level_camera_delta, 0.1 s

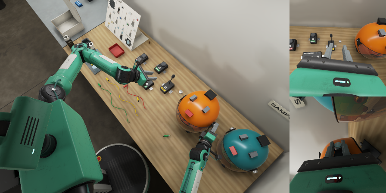R 271 1046 320, 57 26 78, -21 96 -17, 25. L -62 905 591, 68 65 34, 45 0 -90, 33. Base. Camera 1205, -11 89 45, 99 12 0

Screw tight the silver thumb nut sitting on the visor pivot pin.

R503502498476501528495 L500500500
